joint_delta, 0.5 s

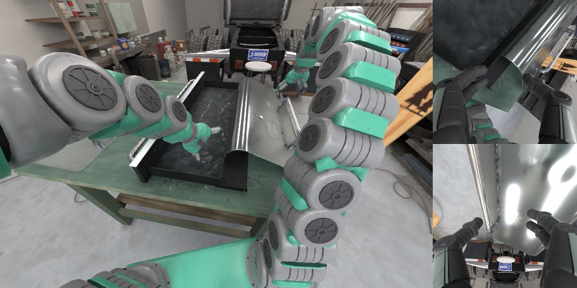R joints 12 9 8 12 -15 27 -97, 664 -510 1155, 32 -16 -94, 28 96 -7, 76, tips 0 -47 145, 12 46 147, -12 46 147. L joints -28 -6 -1 32 31 13 127, 383 -71 1129, 33 -50 -80, 36 -71 60, 60, tips 0 39 145, 12 -38 146, -12 -38 146. Camera 31 -15 1495, 70 -13 -70, -18 -98 0

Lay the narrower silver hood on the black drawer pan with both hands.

R497547518462511481460501t500500500i500501500m500501500 L372507522535578400557501t500501500i500499500m500499500
